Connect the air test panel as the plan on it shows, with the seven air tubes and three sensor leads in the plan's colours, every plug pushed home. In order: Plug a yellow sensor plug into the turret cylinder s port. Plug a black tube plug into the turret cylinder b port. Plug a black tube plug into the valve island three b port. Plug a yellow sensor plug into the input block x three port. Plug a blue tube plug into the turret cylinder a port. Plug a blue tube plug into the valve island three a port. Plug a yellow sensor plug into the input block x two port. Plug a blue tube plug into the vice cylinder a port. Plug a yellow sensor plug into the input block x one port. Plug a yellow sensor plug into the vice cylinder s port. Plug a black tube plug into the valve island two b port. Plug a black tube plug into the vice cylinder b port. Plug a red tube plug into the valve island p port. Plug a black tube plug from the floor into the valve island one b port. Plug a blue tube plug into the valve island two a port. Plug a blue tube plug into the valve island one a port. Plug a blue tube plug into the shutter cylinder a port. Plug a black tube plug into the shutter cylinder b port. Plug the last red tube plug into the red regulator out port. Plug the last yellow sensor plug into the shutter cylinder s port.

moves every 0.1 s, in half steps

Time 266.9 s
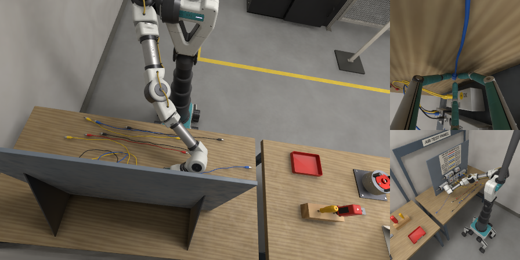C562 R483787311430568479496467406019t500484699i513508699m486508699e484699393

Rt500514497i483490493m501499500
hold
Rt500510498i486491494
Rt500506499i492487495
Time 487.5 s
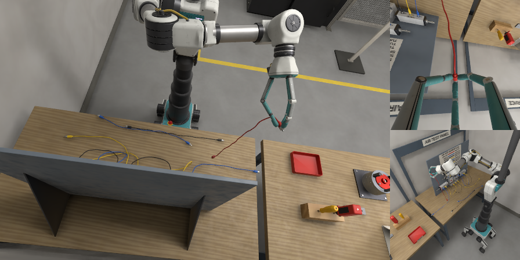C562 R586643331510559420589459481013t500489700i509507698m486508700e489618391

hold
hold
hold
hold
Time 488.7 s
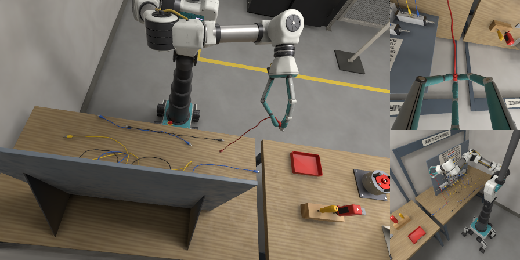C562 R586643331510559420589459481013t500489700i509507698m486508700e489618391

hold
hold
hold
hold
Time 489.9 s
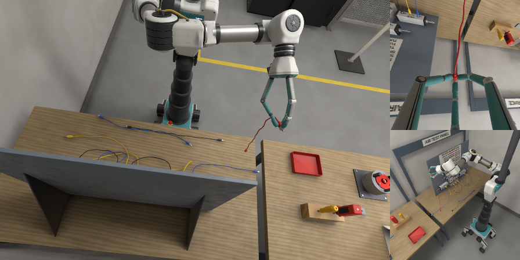C562 R586643331510559420589459481013t500489700i509507698m486508700e489618391

hold
hold
hold
hold
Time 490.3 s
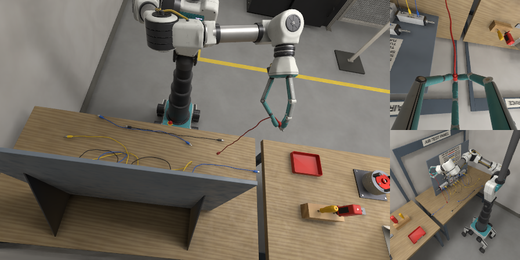C562 R586643331510559420589459481013t500489700i509507698m486508700e489618391

hold
hold
hold
hold
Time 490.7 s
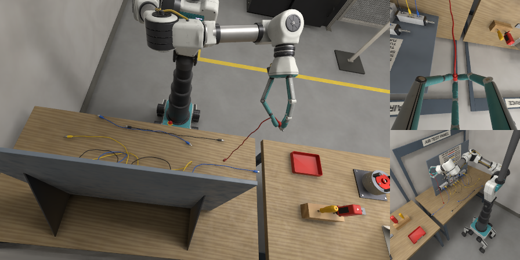C562 R586643331510559420589459481013t500489700i509507698m486508700e489618391

hold
hold
hold
hold
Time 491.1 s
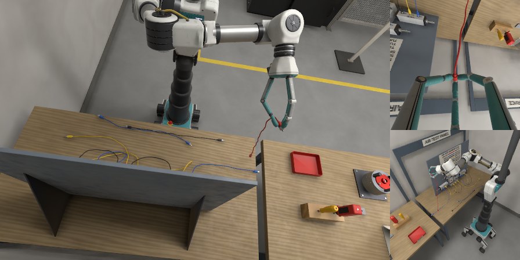C562 R586643331510559420589459481013t500489700i509507698m486508700e489618391

hold
hold
hold
hold
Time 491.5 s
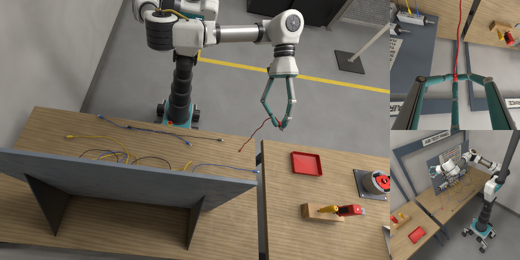C562 R586643331510559420589459481013t500489700i509507698m486508700e489618391

hold
hold
hold
hold
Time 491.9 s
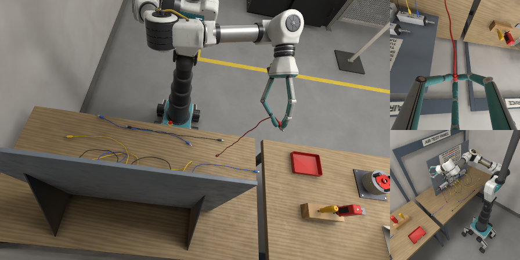C562 R586643331510559420589459481013t500489700i509507698m486508700e489618391

hold
hold
hold
R501494502
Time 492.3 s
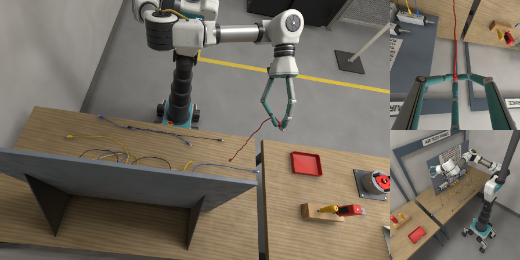C562 R586643331510559420589459481013t500489700i509507698m486508700e489618391

R501494504
R501506512501502502500
R502524520501504502500
R501540527500506500500
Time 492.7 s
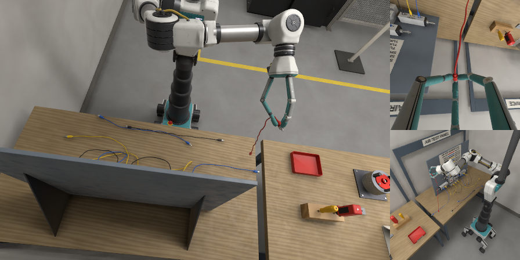C562 R586645332508559420589459480013t500489700i509507698m486508700e490618391

R502546529500506500500
R500548529500508500500
R499546527500508500500
R499544525500508500500
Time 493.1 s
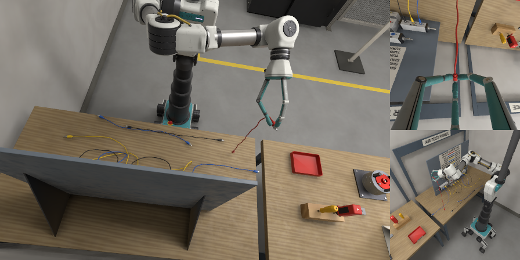C562 R586653336505559419588459476013t500489700i509507698m486508700e491622390

R498542521501508502500e506512498
R495540518502508501500e505494505
R494538514502508501500e502482508
R493536510502508499500e502486506
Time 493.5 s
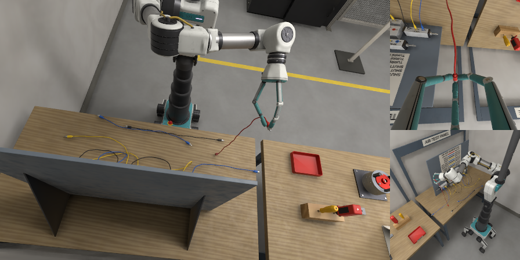C562 R585660339501559420587460472013t500489700i509507698m486508700e493622390

R490532509502508499500
R487532506502508499500
R480530504502508499500
R474528503502510499500
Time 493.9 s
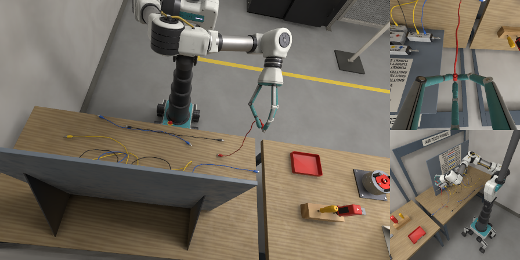C562 R583666340498560420586460468013t500489700i509507698m486508700e493622390

R468524503502512499500
R459522503502512501500e483490499
R455520502502514501500e478474504
R449516504502514501500e476472505
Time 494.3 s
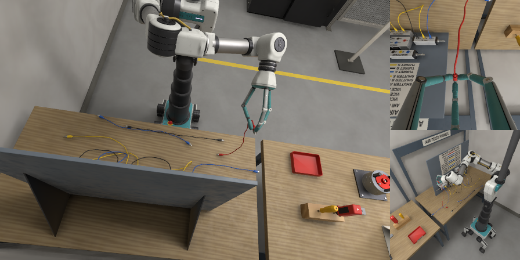C562 R576671340492561421583460461013t500489700i509507698m486508700e490621390

R445512505502514499500e473484499
R440512502502516499500e467480501
R438512501502516499500e466470505
R434516500502516499500e463476502
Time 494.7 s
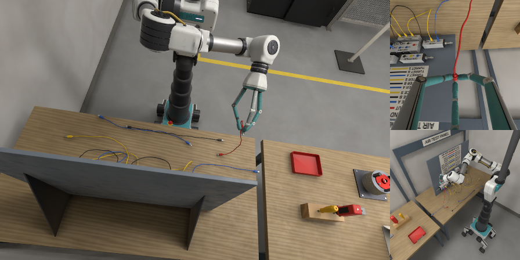C562 R565673340485562423579460453013t500489700i509507698m486508700e485617390

R431524499504514499500e459492495
R429532493504514499500
R428542489504514501500
R432550486504512501500
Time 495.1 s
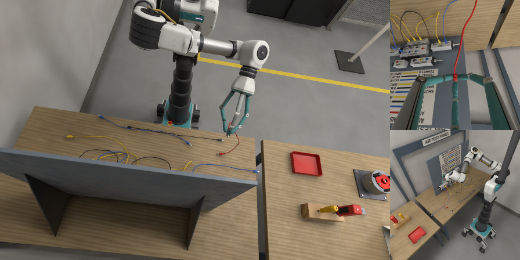C562 R553679339479563425575461446013t500489700i509507698m486508700e477617389

R433560484504510501500
R434568479502508499500
R433576477502506499500
R435582475504504499500e450538485
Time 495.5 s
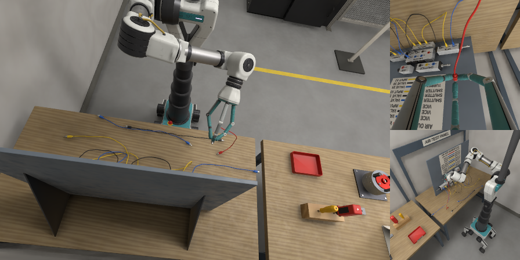C562 R540690336476564428572462442013t500489700i509507698m486508700e469622386

R437586476e446540486
R435588475e442544487
R431590478502498499500e435546489
R428592481502494499500e424562490
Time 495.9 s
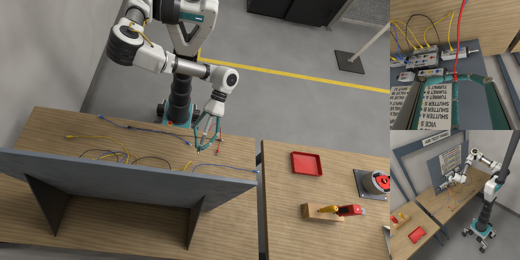C562 R530704332475566429571462441013t500489700i509507698m486508700e459630384

R425594486502490499500
R423598491502486499500
R419598492502482499500
R415598495502478499500e395548517
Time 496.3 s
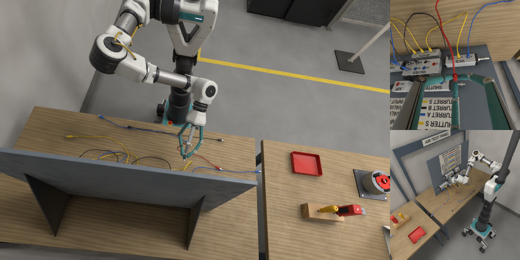C562 R517721329480567428574463445013t500489700i509507698m486508700e444640383

R413596494502474499500e391550527
R417590486500478500500
R421582477500482500500
R426570467500488500500e400596543
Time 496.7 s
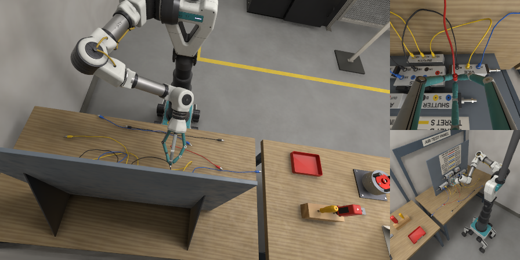C562 R501739326491567427581463455013t500489700i509507698m486508700e428649388

R432562459502492499500
R437552453
R447540453500498500500e458540527
R466526468e472526518
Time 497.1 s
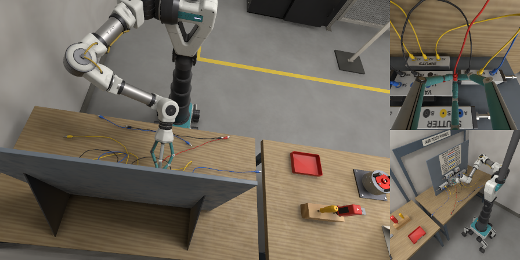C562 R490749318493568427583463458013t500489700i509507698m486508700e416661394

hold
R497500497
hold
hold
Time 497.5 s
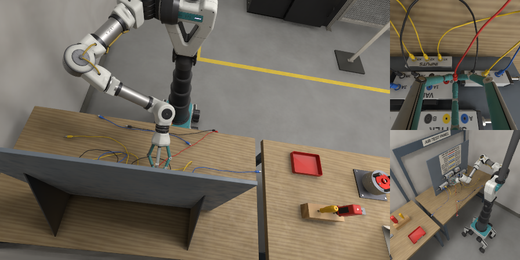C562 R488751316493568427583463458013t500489700i509507698m486508700e415663395

hold
hold
R504498501
hold
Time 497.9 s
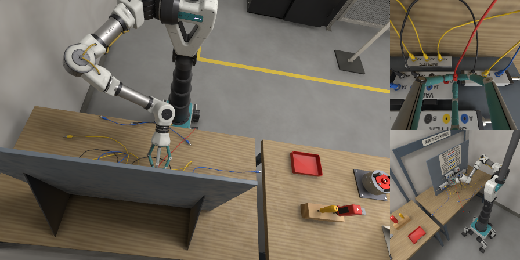C562 R488751316493568427583463458013t500489700i509507698m486508700e415663395

hold
hold
R502496501
hold
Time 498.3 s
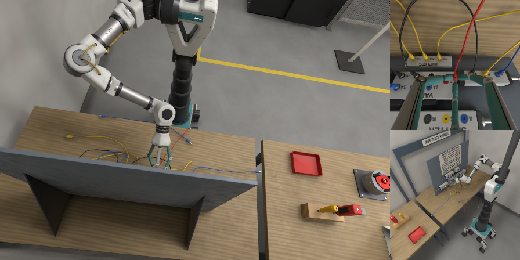C562 R488751316493568427583463458013t500489700i509507698m486508700e415663395

hold
R496502495
R491506490
R491506490
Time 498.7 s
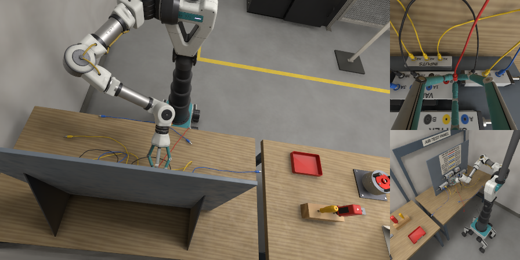C562 R487751315493568427583463458013t500489700i509507698m486508700e415663395

R494504493
hold
hold
hold
